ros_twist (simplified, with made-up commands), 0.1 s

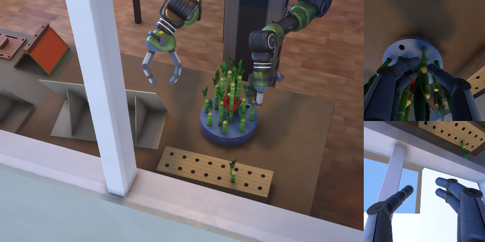R 658 -71 426, 59 28 -75, -52 85 -9, 41, tips 0 -29 146, 12 28 147, -12 28 147. L 400 159 160, 8 -10 -99, 87 49 2, 9, tips 0 13 146, 12 -15 147, -12 -9 147. Base. Camera 1700 464 1602, -59 -27 -76, -39 92 -2

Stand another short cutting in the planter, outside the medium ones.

right_twist: {linear: {x: 0.000, y: 0.000, z: 0.000}, angular: {x: 0.00, y: 0.00, z: 0.00}}
right_gripper: {position: 0.041}
right_thumb: {thumb_x: 0.000, thumb_y: 0.000, thumb_z: 0.000}
right_index: {index_x: 0.000, index_y: 0.000, index_z: 0.000}
right_middle: {middle_x: 0.000, middle_y: 0.000, middle_z: 0.000}
left_twist: {linear: {x: -0.009, y: 0.004, z: -0.078}, angular: {x: 0.09, y: 0.02, z: -0.01}}
left_gripper: {position: 0.000}
left_thumb: {thumb_x: 0.000, thumb_y: 0.000, thumb_z: 0.000}
left_index: {index_x: 0.000, index_y: 0.000, index_z: 0.000}
left_middle: {middle_x: 0.000, middle_y: 0.000, middle_z: 0.000}
cmd_vel: {linear: {x: 0.000, y: 0.000}, angular: {z: 0.00}}
